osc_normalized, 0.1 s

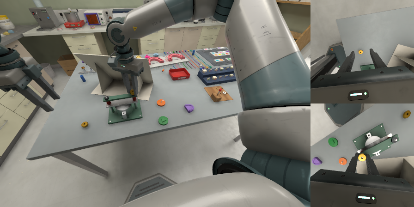R 551 -40 148, 0 0 -100, 67 75 0, 31. L 550 298 179, 0 0 -100, 100 -8 0, 60. Camera 130 -23 502, 64 -21 -74, -31 -95 0

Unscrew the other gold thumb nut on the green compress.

[-0.002, -0.001, -0.001, 0.000, 0.000, 0.361, 0.65, 0.000, 0.000, 0.000, 0.000, 0.000, 0.000, 0.06]
